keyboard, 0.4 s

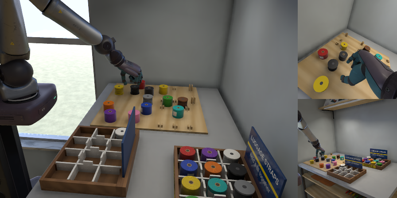R -69 368 1001, -3 94 34, 100 1 8, 30, tips 15 16 124, 15 78 126, 7 44 74, -10 40 66, -21 39 59. Base. Camera 455, 1 41 91, 100 -2 0

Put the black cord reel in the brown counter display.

> d7 f11 w35 q2
